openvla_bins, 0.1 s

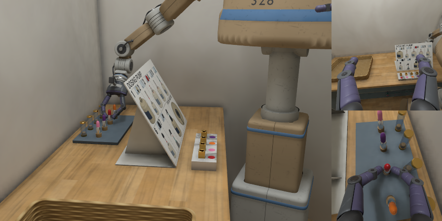R -225 20 1416, -19 91 -36, -95 -8 30, 18, tips 0 -17 146, 0 17 146. L 367 -229 780, -97 10 21, 18 -27 95, 126, tips 0 75 146, 0 -74 147. Base. Camera 1354, -1 -95 -30

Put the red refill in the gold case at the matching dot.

128 128 128 128 128 128 23 128 129 128 128 127 128 128 128 128 128 128 128 255 128 128 128 128 128 128 128 128 128
